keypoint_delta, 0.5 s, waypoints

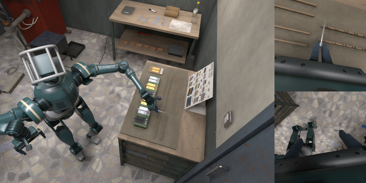R -527 967 348, 0 100 0, -60 0 -80, 110. L 239 1259 767, 56 81 -16, -28 1 -96, 10. Base. Camera 1317, 4 79 61, 100 -5 0

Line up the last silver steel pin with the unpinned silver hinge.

R500500500 L439476671503501508497501489 B500500500
